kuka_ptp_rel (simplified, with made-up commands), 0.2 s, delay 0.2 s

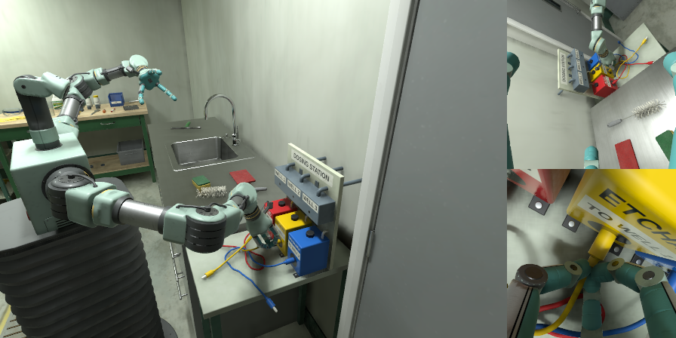R joints 81 55 -96 97 -144 82 -50, 577 -376 893, 36 -16 -92, -25 -97 7, 0, tips 0 -8 144, 4 6 140, -2 2 144. L joints 146 55 -127 86 -26 86 151, 446 195 1391, 2 -93 -38, -89 16 -43, 142, tips 0 82 147, 71 -41 147, -71 -41 147. Torso joints 396. Base. Camera 50 -1006 1580, 54 73 -42, 80 -60 -2

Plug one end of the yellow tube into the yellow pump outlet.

R: GRIP(27.3)
R: SET_thumb({thumb_x 0.0, thumb_y -8.8, thumb_z 0.8})
R: SET_index({index_x 5.6, index_y 3.3, index_z 0.3})
R: SET_middle({middle_x -17.1, middle_y 9.6, middle_z 0.4})
